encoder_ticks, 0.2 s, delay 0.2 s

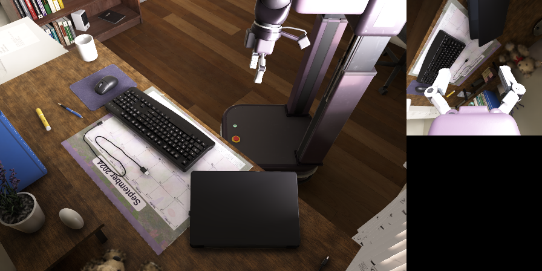R joints -66 16 2 0 -73 67, 275 508 410, 13 27 -96, -1 96 27, 70. Torso joints 847. Camera 407 1080 913, -1 -60 -80, -100 0 1
1294,16,2,2043,1218,2808,70,847

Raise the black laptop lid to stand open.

1294,16,2,2042,1218,2808,70,799
